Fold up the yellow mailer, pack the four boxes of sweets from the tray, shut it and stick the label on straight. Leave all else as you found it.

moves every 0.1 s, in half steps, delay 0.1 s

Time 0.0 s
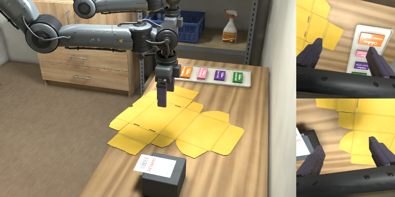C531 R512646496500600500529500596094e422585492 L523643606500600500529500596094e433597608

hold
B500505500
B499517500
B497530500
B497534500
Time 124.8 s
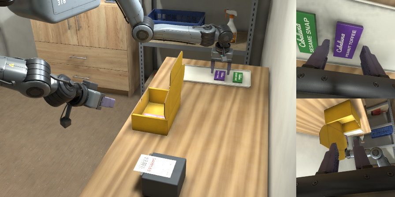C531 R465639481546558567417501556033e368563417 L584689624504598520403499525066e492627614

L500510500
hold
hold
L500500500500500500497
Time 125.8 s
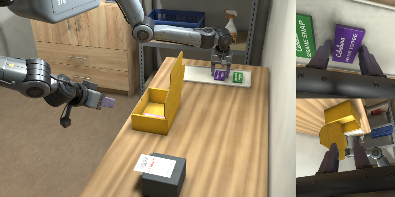C531 R465639481546558567417501556033e368563417 L584692624505598520403500525060e492627613

hold
L500500500500500500497
hold
L500500500500500500497
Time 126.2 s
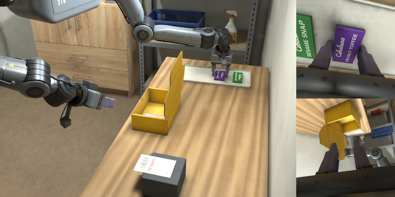C531 R465639481546558567417501556033e368563417 L584692624505598520403500525054e492627613

hold
L500500500500500500497
hold
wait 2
L499476498
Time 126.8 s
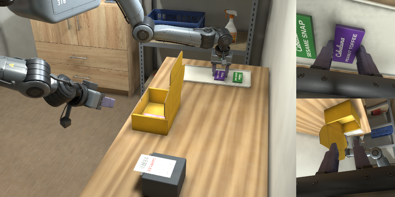C531 R465639481546558567417501556033e368563417 L584692624505598520403500525049e492627613

L492452493500502500500
L458450473501520502500
L416464453501540506500
L394472445502548508500
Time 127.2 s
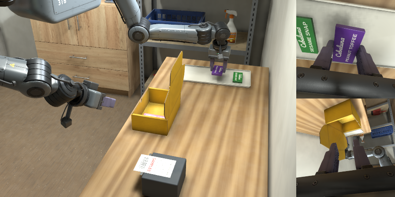C531 R466639481546558567417501556033e368563417 L578683620506598520406499535049e487629615

L394468445502550508500
L398466444502550508500
L397468443502548508500e408504503
L395470442500548509500e410500502
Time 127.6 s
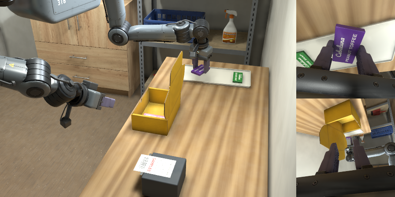C531 R465639481546558567417501556033e368563417 L558677610508598519423494564049e465632618

L395468444500550509500e415492508
L395468444502550508500e421486514
L395468444502550508500
L398470440502550508500
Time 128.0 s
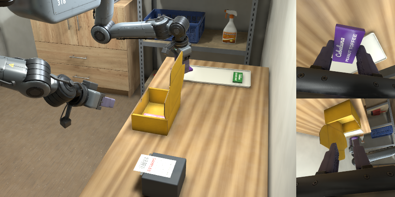C531 R465639481546558567417501556033e368563417 L532669596510598517456489589049e447630621

L403474433499550507500
L419484417497550504500
L438498397494550501500
L464514385489546497500
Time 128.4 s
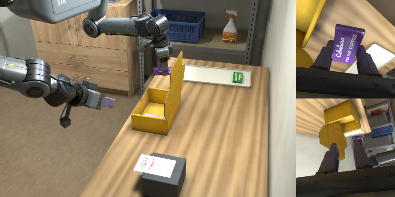C531 R465639481546558567417501556033e368563417 L513664580513598513493488599049e436626628

L484524376485542494500
L494528373484538493500
L496528381484534493500
L496518427489522497500
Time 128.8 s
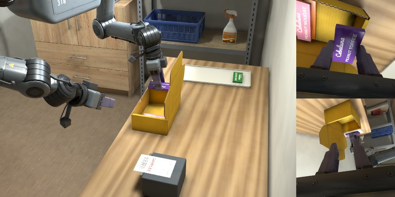C531 R465639481546558567417501556033e368563417 L509668557519598500520496598049e447628629

L497506474
L498502497498502501500
hold
hold
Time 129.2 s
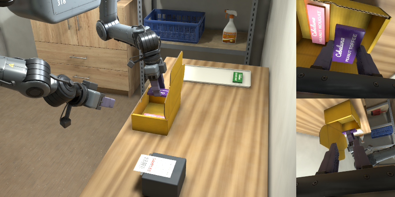C531 R465639481546558567417501556033e368563417 L508670548520598494529500596049e451629626

hold
L510516497
L519534497
L516554496
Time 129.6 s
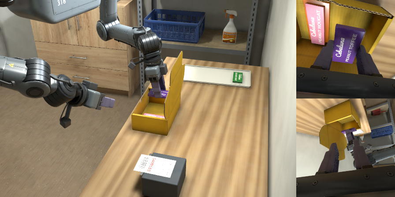C531 R465639481546558567417501556033e368563417 L510673547520598494529500596049e452630626

L506568499
L501570502
L500562500
L500544500
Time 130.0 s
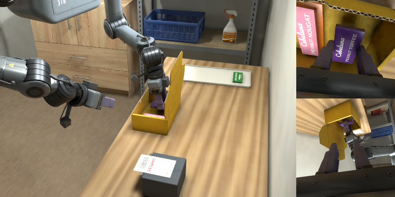C531 R465639481546558567417501556033e368563417 L511687547520598494529500596049e459629630

L500526500500500500515
L498512501
hold
hold
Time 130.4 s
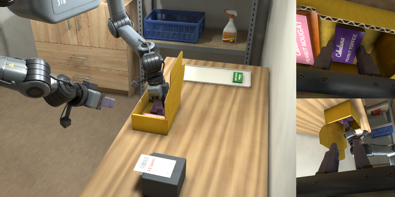C531 R465639481546558567417501556033e368563417 L511692547520598494529500596049e464628632

hold
hold
hold
hold
L497466499
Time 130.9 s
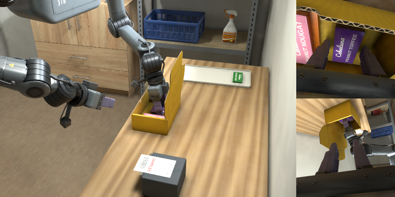C531 R465639481546558567417501556033e368563417 L511692547520598494529500596064e464628632

L494430501
L492418502
L493418508501498497505e460502486
L491418546508490486500e516482546
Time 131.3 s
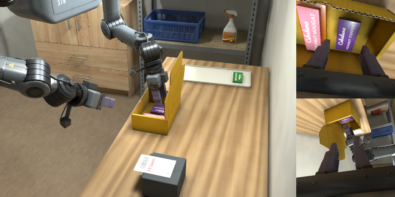C531 R465639481546558567417501556033e368563417 L510678547520598494529500596064e456629629

L493422591516478475508e566456603
L519444617513464479500
L549470617503454489500
L567492609494446497500
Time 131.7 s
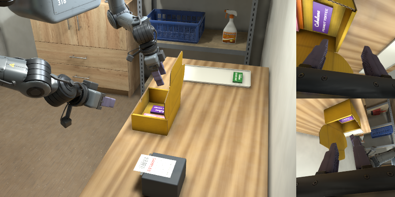C531 R466639481546558567417501556033e368563417 L512663567533594507508490599072e462622644

L579504609489444497500
L585508613487442498500
L586506614488442500500
L582506610488444500500
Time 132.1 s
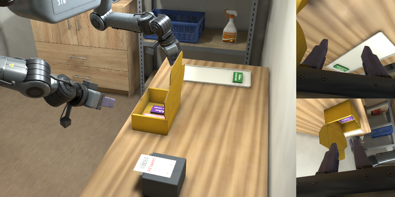C531 R465639481546558567417501556033e368563417 L530664591529595512466498594072e443622641

L584506609490444499500
L584508611490444499500
L584508611490444499500
L584508609488442500500
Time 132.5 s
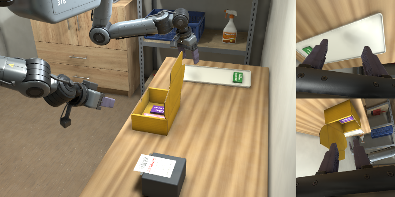C531 R465639481546558567417501556033e368563417 L547665615523596515431506572072e444631617

L586506605488444500500
L596506591491446500500
L605506565494448501500
L610506505497462504500
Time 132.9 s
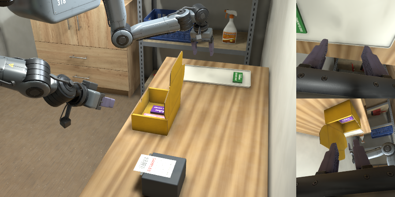C531 R465639481546558567417501556033e368563417 L567667635516598515408509537072e467633613

L610508446501480506500
L600508412504492507500
L592506401506498506500
L588506399506500506500
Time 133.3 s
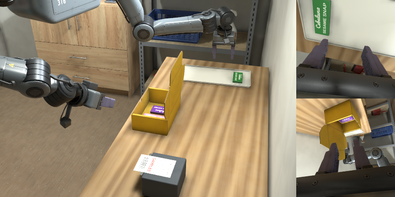C531 R465639481546558567417501556033e368563417 L587669626509598517403505524072e492627616

L582506404506500506500
L551502440
hold
L498502501
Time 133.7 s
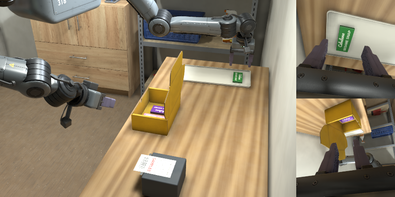C531 R466639480546558567417502556033e368563417 L603670607505598521403500523072e510618608

hold
hold
hold
L500500500
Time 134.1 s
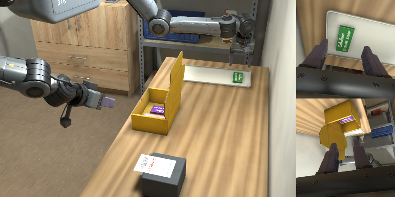C531 R465639480546558567417501556033e368563417 L602670607505598520403500524072e510618608

L502500499
hold
hold
hold
L504528520500502500497
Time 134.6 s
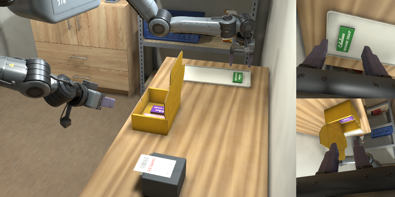C531 R465639481546558567417501556033e368563417 L603670607505598520403500524072e510618608

L510556543
L509566550
L511562544500500500497
L508556530
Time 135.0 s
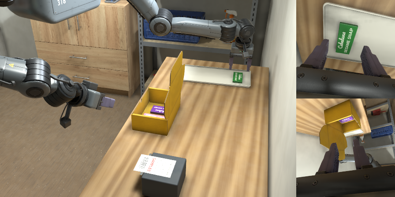C531 R465639481546558567417501556033e368563417 L604680614505598520403500524069e512617607

L505548518499502498497
L500538509
L499524503502500499497
L500510500
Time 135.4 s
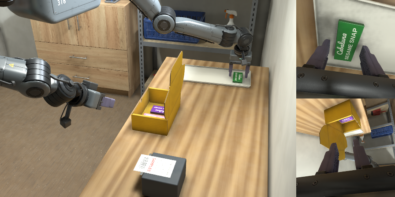C531 R465639481546558567417501556033e368563417 L605691619505598520403500525064e515614607

hold
hold
L500500500500500500497
hold
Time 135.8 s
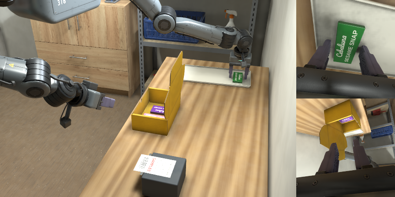C531 R465639481546558567417501556033e368563417 L605692619505598520403500525061e515614607

L500500500500500500497
hold
L500500500500500500497
hold
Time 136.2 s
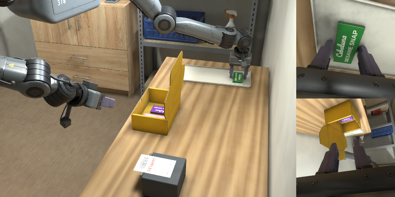C531 R465639481546558567417501556033e368563417 L605692619505598520403500525055e515614606

L500500500500500500497
hold
L500500500500500500497
hold
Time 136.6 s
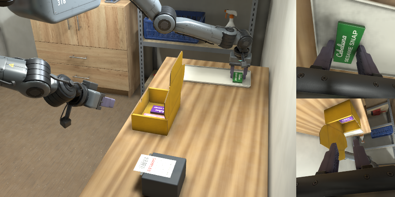C531 R465639481546558567417501556033e368563417 L605692619505598520403500525049e515614606

L500500500500500500497
hold
L500500500500500500497
hold
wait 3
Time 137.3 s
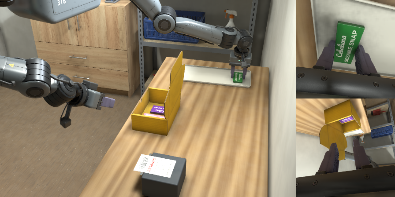C531 R465639481546558567417501556033e368563417 L605692619505598520403500525044e515614606

hold
L499500503
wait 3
L499476498
L492452493500502500500
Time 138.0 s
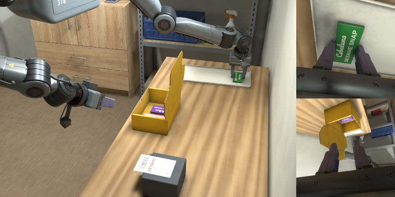C531 R465639481546558567417501556033e368563417 L605692619505598520403500525044e515614607

L459454479498510501500
L420466467497520504500
L392472462497526504500
L384468459497530504500
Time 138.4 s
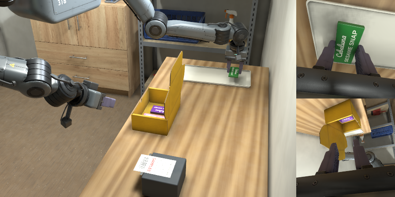C531 R466639481546558567417501556033e368563417 L596683615506598519405500532044e503622609

L383466458497532504500
L382466456497532504500e388530509
L379466455498530505500e391520506
L379464455498530505500
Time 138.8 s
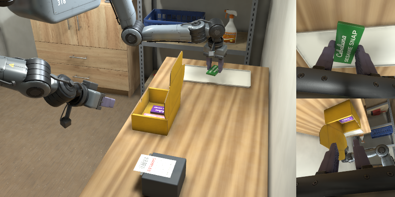C531 R465639481546558567417501556033e368563417 L571675606509598516416499554044e478631613

L381464454497532504500
L382466456497532504500
L381468454498532505500
L382470449498534505500
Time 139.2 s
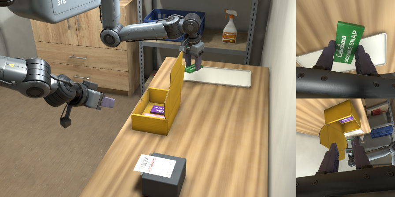C531 R465639481546558567417501556033e368563417 L544667597510599512431498572044e454632616

L393478436497542502500
L410490420497552499500
L433506409499556498500
L457518407498558497500
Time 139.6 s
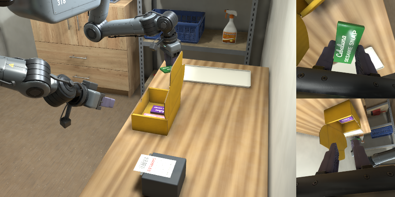C531 R465639481546558567417501556033e368563417 L521662583512599508457498590044e438628623

L472524404497558495500
L473526403497558495500
L475526402499560494500
L475526402499560494500
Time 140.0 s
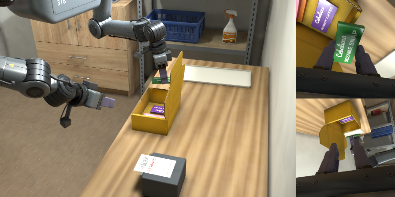C531 R465639481546558567417501556033e368563417 L513666562518598501499500600044e444627629

L482520426498544497500
L490510466497520499500
hold
hold
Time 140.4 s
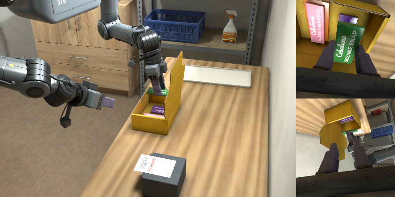C531 R465639480546558567417501556033e368563417 L509670548520598494529500596044e452629628

hold
hold
hold
L501502497
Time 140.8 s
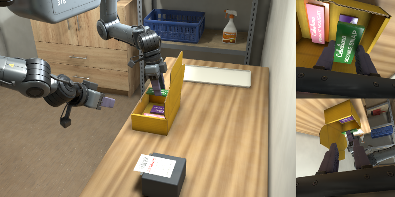C531 R465639481546558567417501556033e368563417 L509670548520598494529500596044e452629627

hold
hold
hold
L509514500
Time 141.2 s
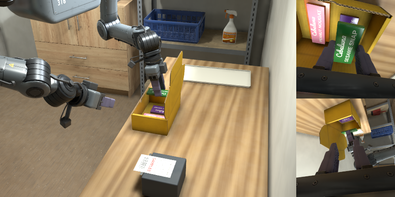C531 R465639481546558567417501556033e368563417 L509671547520598494529500596044e452629627

L516530496
L513548495
L506560499
L501560502
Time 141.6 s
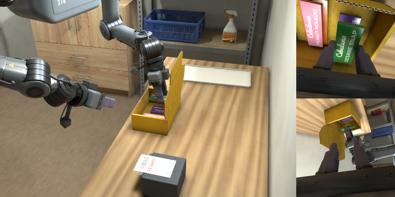C531 R465639480546558567417501556033e368563417 L511679547520598494529500596044e455629628

L500552500
L500538500
L498524501500500500515
hold
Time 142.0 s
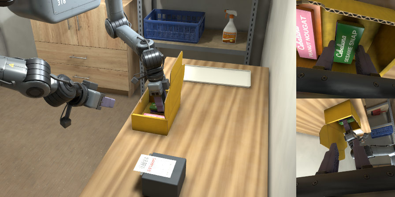C531 R465639481546558567417501556033e368563417 L511689547520598494529500596044e461628631

L500502500
hold
hold
hold
L497470499
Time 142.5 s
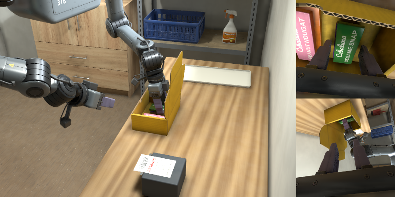C531 R465639481546558567417501556033e368563417 L511690547520598494529500596059e461628631

L494442501
L491432500
L490430503500500500474e464506481
L475422509e461502487
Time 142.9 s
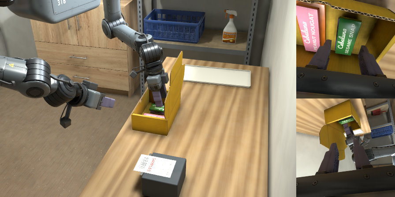C531 R465639481546558567417501556033e368563417 L510680547520598494529500596059e456629630

L460420511e466496501
L471450509e484494504
L490484503e496498500
hold
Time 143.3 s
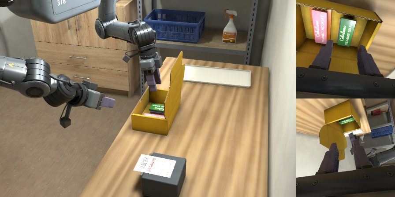C531 R465639481546558567417501556033e368563417 L504664549520598494529500596045e449628629

hold
hold
hold
B499500501
B491499509
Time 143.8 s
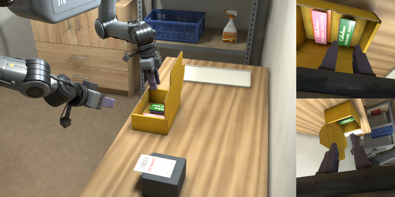C531 R465639481546558567417501556033e368563417 L504664549520598494529500596033e449628629

B478496524
B463493539
B452491550
B447490556
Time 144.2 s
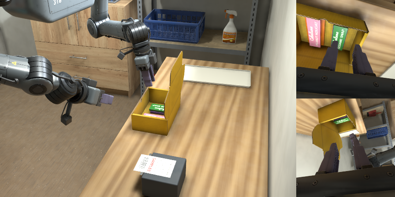C531 R462639487541558570413501550033e369563417 L496664558520598495523500597033e436628634

B448490556
B453492550
B463494540
B478496525
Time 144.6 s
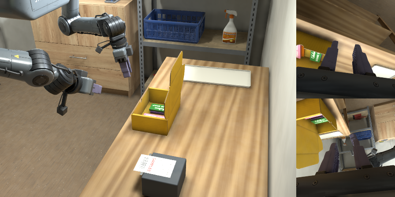C531 R450639503529558576406501535033e370563419 L472665579521598498506500600033e400628643

hold
hold
hold
hold
